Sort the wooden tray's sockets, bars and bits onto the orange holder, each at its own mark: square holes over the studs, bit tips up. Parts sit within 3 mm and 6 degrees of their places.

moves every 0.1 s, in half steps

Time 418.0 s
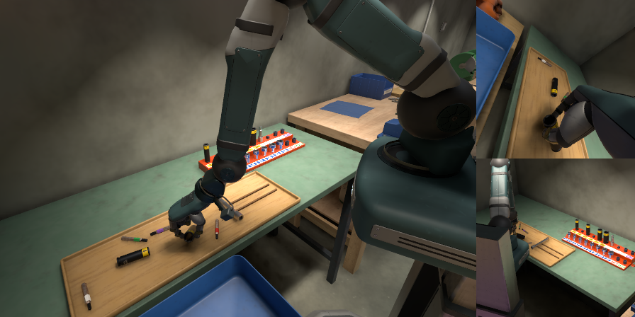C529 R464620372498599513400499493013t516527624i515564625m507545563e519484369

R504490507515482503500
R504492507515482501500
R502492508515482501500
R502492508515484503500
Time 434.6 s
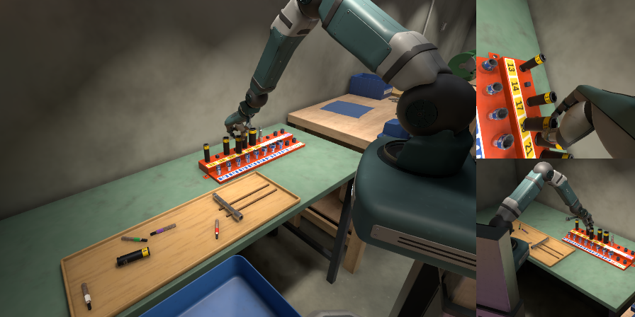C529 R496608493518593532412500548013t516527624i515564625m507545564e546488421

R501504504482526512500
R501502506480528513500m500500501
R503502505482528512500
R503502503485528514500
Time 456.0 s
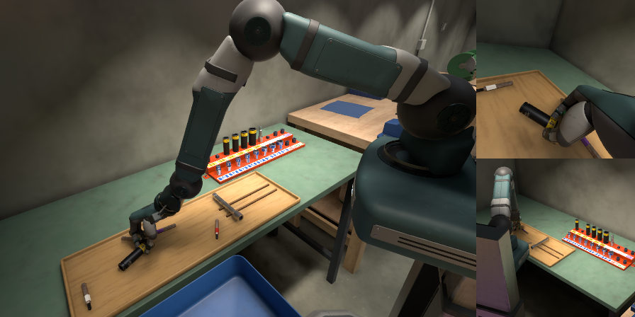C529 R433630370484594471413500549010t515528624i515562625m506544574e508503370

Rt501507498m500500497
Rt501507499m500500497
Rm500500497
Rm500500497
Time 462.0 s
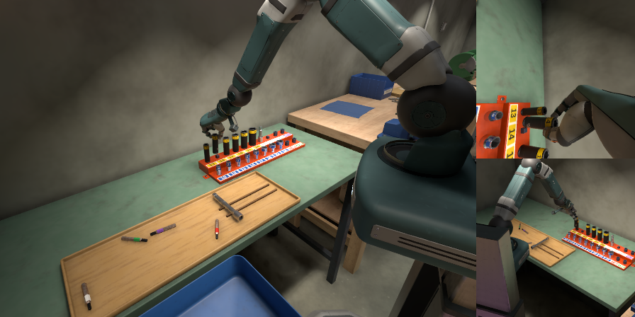C529 R475597474508588547402497522009t516529624i515562625m507545563e540481408

R516534535503502497500
R510530518
R503522505
R500510500502500502500
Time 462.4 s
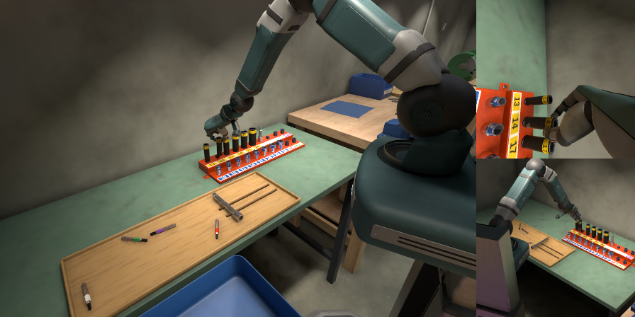C529 R477603478509587548403498523009t516529624i515562625m507545563e538485412

R502504500
hold
R500498500
hold
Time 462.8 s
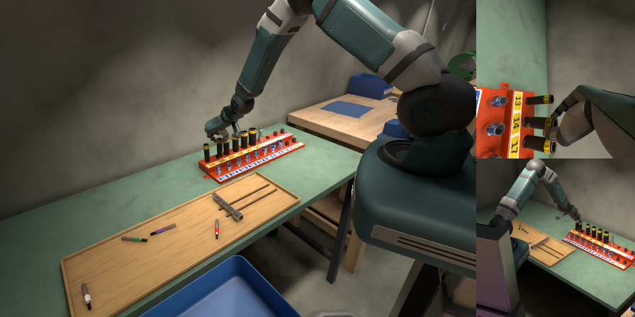C529 R478604478509587549403497522009t516529624i515562625m507545563e538486412

hold
hold
R507500505500500498500t500509498i501492498
R512504510501500496500t500508498i501493498
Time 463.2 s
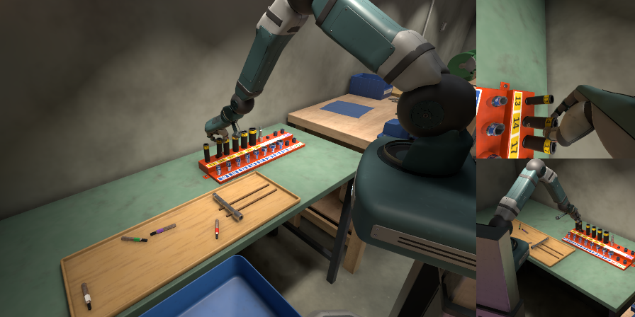C529 R478604479509587549403498522009t516529624i515562625m507545563e538486412

R510510508t500507498
R505516505500500498500i501493498
R502516502t500506498i501494498
R500512500498502500500
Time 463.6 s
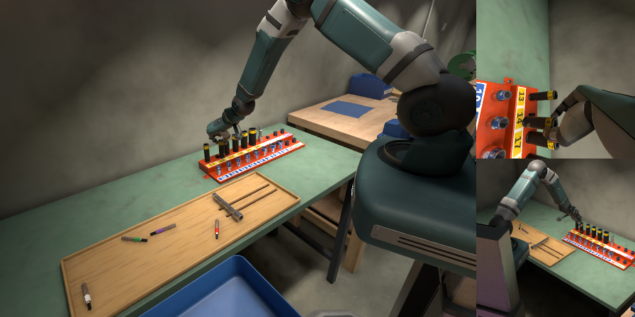C529 R479607480511586549403500522009t516529624i515562625m507545563e538488414

R500508502490510502500i501494499m500500501
R499504504480518504500t500506499
R499502506477522505500
R501500504477524507500
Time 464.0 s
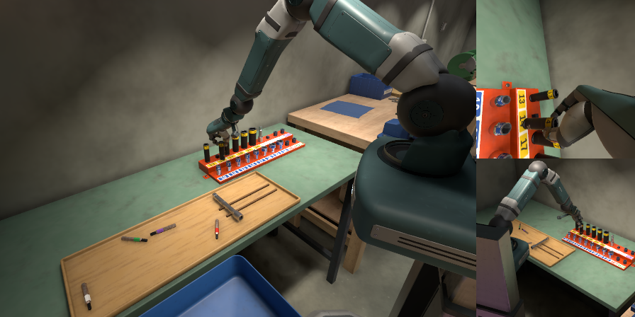C529 R479608480513592538406500533010t515529624i515562626m507545564e538489415

R501500504477526509500
R501500504480526511500
R501502504480526511500
R501502504482528510500
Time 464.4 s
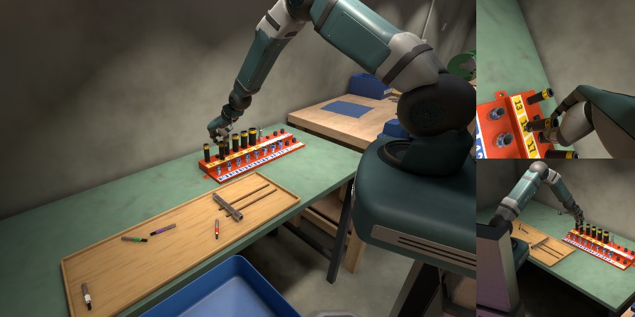C529 R479608480512597521414500550010t515529624i515562626m507545564e538489416

R501502506482528512500
R503502505484528512500
R503502503484528512500
R503502503485528514500
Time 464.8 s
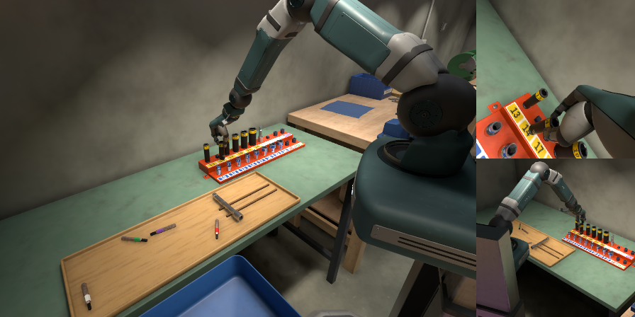C529 R479608481506600506426500567010t515529624i515562626m507545564e539490417

R503502503487528515500
R505502503487528515500
R505502503487528515500
R504502501489526515500
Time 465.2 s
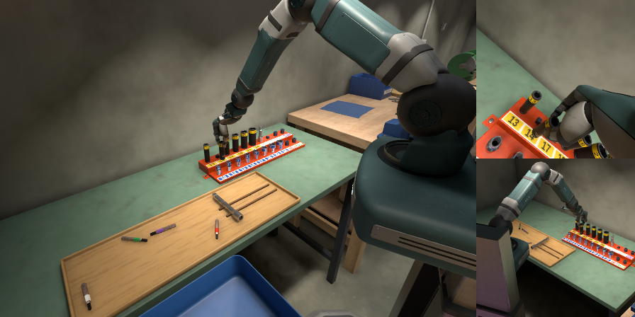C529 R480609481495600496441500581010t515529624i515563626m507545564e540490417

R502502502494516510500
hold
R500504500t502506499m500499501
R500504500500500500500
hold
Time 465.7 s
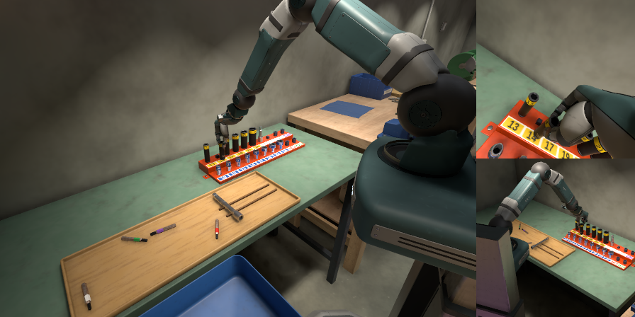C529 R480609481490599494447500585009t515529624i516562626m507544565e540490418

R500502500
R500500500t502508498
R502488500t502510497i501491497m500501499
R502474500i501490497
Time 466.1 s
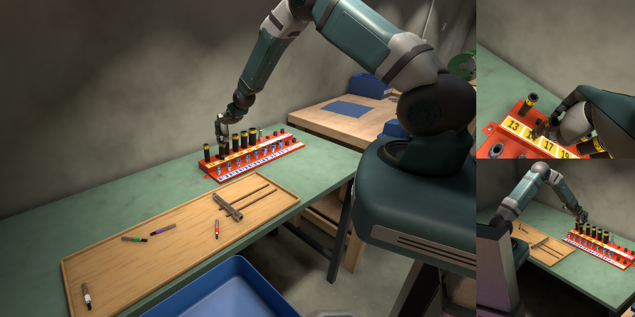C529 R480607481491599494447500585009t516530624i515563626m507545564e540489417

R500466500t502511497i502489497m500501499
R498468500t501511497m500500499
R493484504502496498500
R483496508501492496500
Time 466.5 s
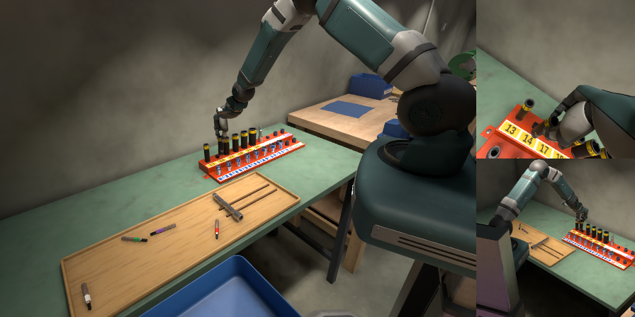C529 R479603481492600495446500584009t516530624i516562626m507545563e542486416

R479502509503492495500
R479502509503492497500
R483502506503492497500
R487502505502494498500
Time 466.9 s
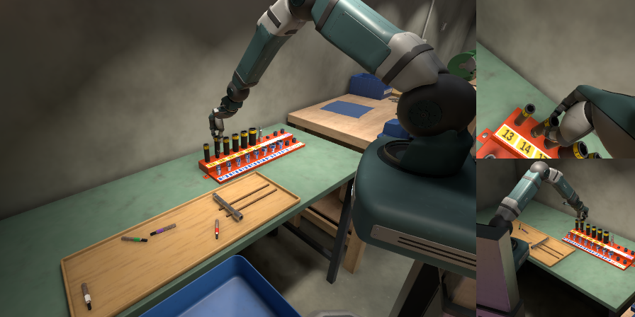C529 R475603483495600496441500581009t516530624i516562626m507545563e540489417

R493502504
hold
R500498500
hold
hold
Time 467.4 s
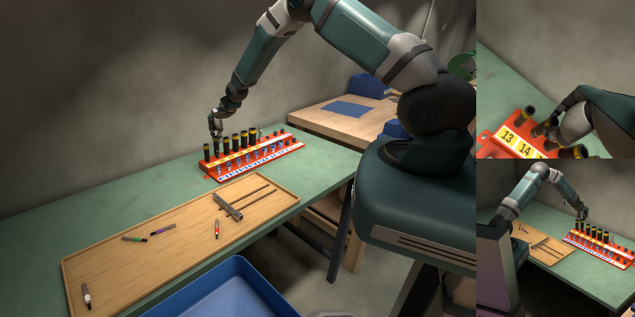C529 R475604484495600496441500581009t516530624i516562626m507545563e539490417

hold
hold
R500504498508490498500t501510498i501490497
R499510496514484497500t500509498
R499512496510488498500t500508498i500491497
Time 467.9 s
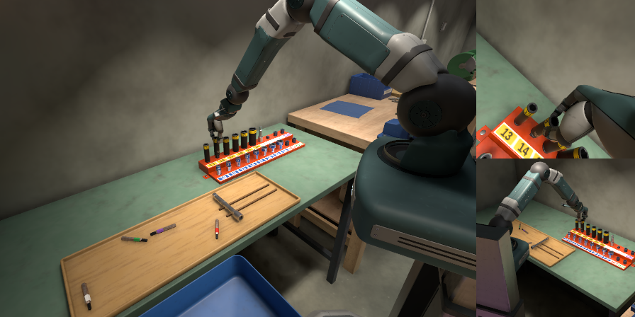C529 R474605483497600502435496576009t516530624i516562626m507545563e539490417

R500508500502498500500
R502506502493510504500t500507498i501492498
R502504502485518505500i501493498
R502500502489514505500m500500501
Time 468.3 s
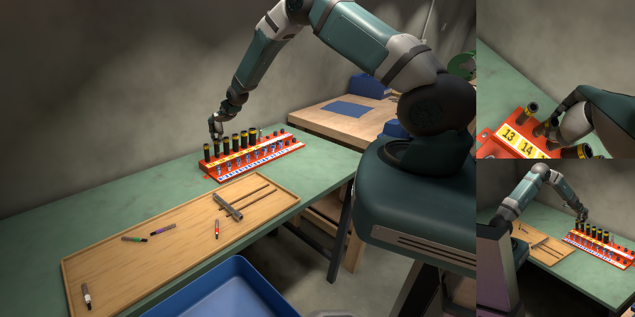C529 R475606483494600496441500581009t516529624i515562626m507545563e538491417

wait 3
Rm499500501
hold
hold
R498506500t501509498i502491498
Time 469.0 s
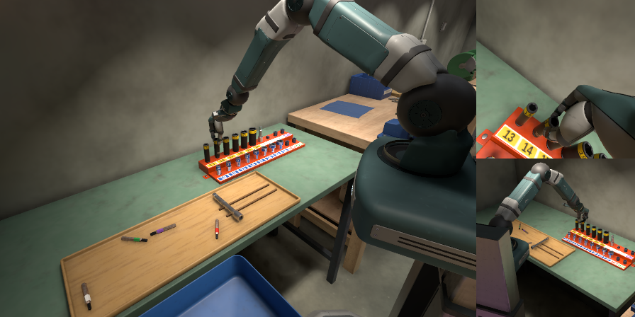C529 R475606483494600496442500582009t516529624i515562626m506545565e539491418

R498510500t501510498i502490498m500500499
R498512500i501490497
R500508500
R500504500
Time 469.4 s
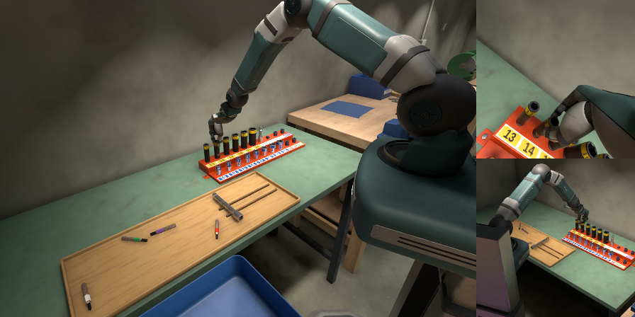C529 R474608484494600496442500582009t516530624i515562626m506545564e538493418

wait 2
Rt501508498i501493499m500500499
Rt500498501i500506502m500500501
Rt499480502i499520502m500499505
Rt499469501i498532500m500499504
Rt500466498i500534497m500499507
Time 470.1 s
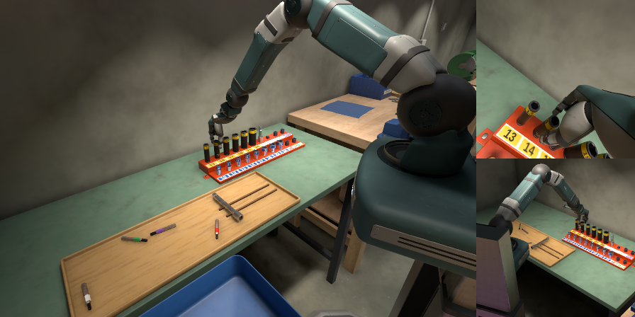C529 R474609484494600496442500581035t515513627i514582628m506544567e538493418

Ri501523495m500500506
Rt500486497m500500506
hold
hold
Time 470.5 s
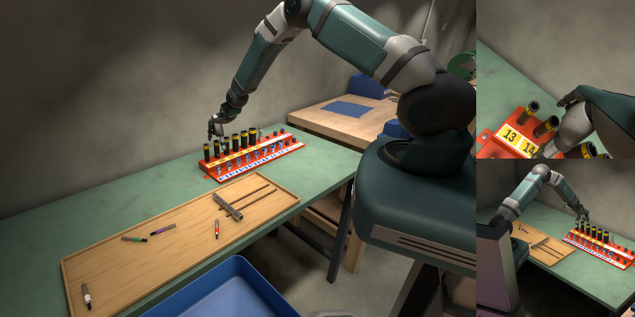C529 R474609484494600496442500582069t515488623i515601625m506543574e538493418

hold
Rt500502500i500499500
Rt500511501i500496500
Rt500509501
Rt500508501i500501499
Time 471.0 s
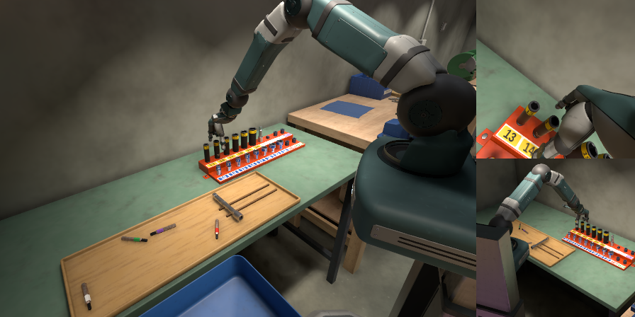C529 R474609484494600496442500582057t515496624i515594627m506543574e538493418

Rt500503500
Ri500504498
Rt500502500i500507498
Rt500506501i500502500m500500498
Rt500499500i500504498m500501500
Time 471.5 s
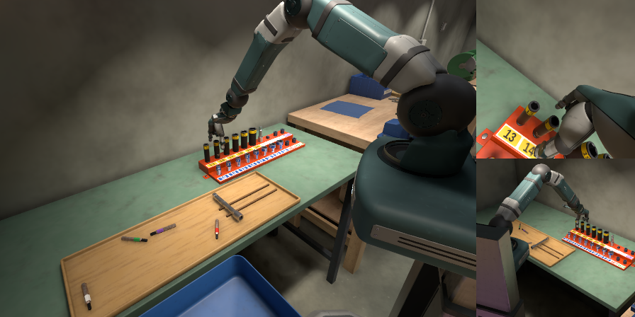C529 R474609484494600496442500582052t515502625i515595627m506543573e538493418

Rt500498500
Ri500500499m500500501
Rt500501500i500500501
Rt500499500i500501500
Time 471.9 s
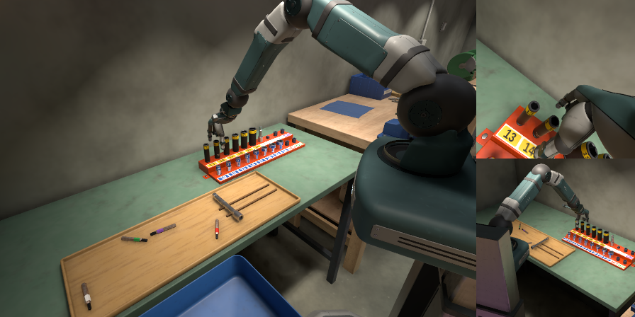C529 R474609484494600496442500582055t515500625i515597626m506544574e538493418

Rt500502500i500497500
Rt500506500i500492500m500500498
R500488500t500510501i500492500m500500497
R500468498m500500497
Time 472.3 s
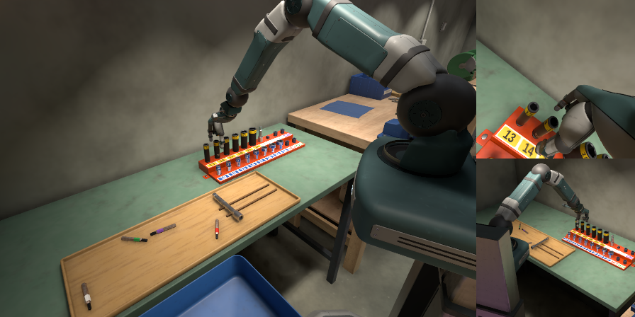C529 R474607484494600496442500582044t515507625i515587627m506544572e538493418

R503456487t500494499i500506498m500499500
R506456472498498498500t500491499m500500503
R508466455497494497500
R512482442499492496500
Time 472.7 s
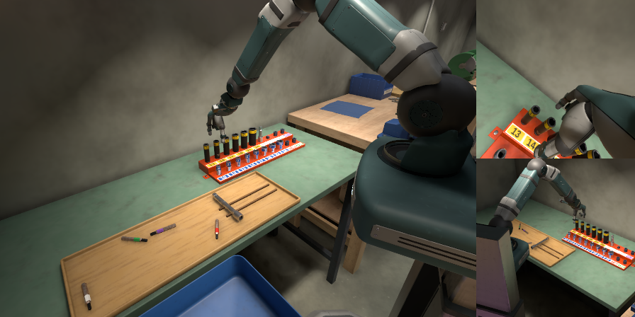C529 R476599477495600495440501580054t515500624i515594625m506544574e541485413

R514496435499492496500
R514502433497492497500
R514504433497492497500
R514508433497490497500
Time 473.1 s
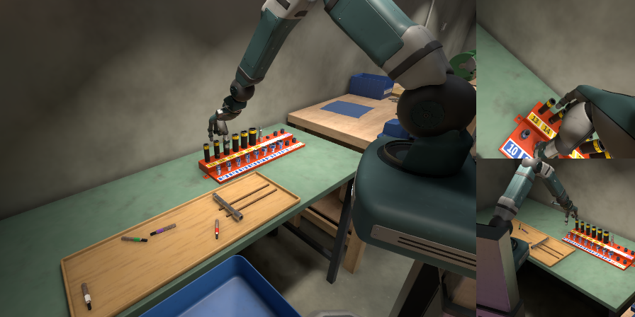C529 R479599463497600494435503576055t515499624i515594625m506544575e542479408

R512510434499490496500
R512510434497490497500
R516512425497488495500
R518514414497486495500
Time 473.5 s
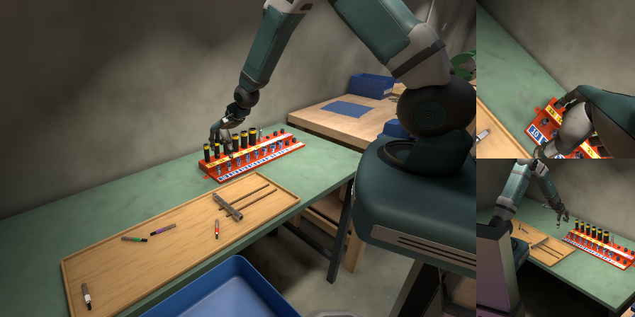C529 R483602448501600493429506570055t515499624i515594625m506544575e542475403

R519516403497484495500
R519516400499482494500
R520518397499482494500
R520518397497480495500
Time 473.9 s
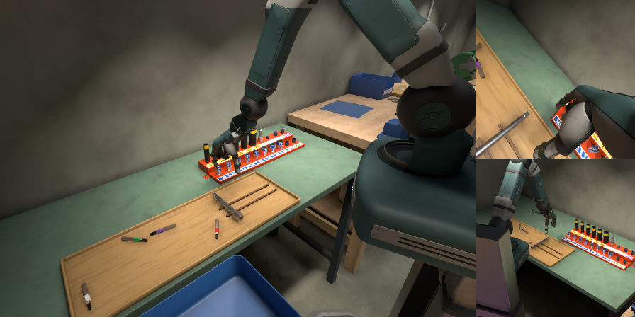C529 R488605427506600492421509560055t515499624i515594625m506544575e541471396

R519518401497480495500
R516516408499480494500
R513516413499480496500
R514516417497482497500
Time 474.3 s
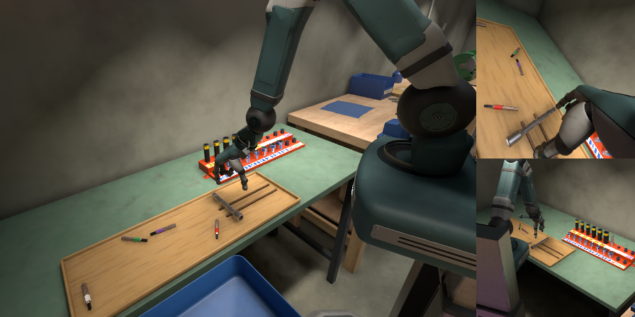C529 R492609408510599493413512548055t515499624i515594625m506544575e539470389

R513518419497482495500
R513520421499480494500
R514526423499480496500
R512528426499480496500
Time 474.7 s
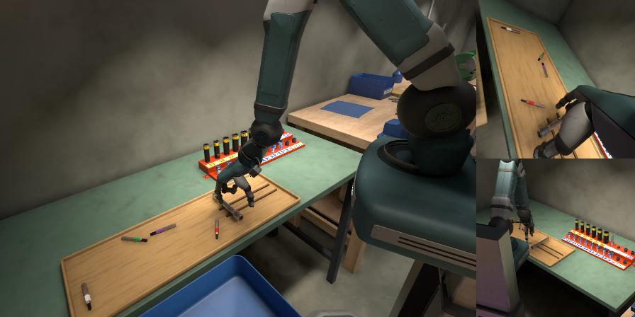C529 R495614393515599494408516535055t515499624i515594625m506544575e535471383

R511534438499484496500
R508538455500488498500
R504536472500492500500
R501526487
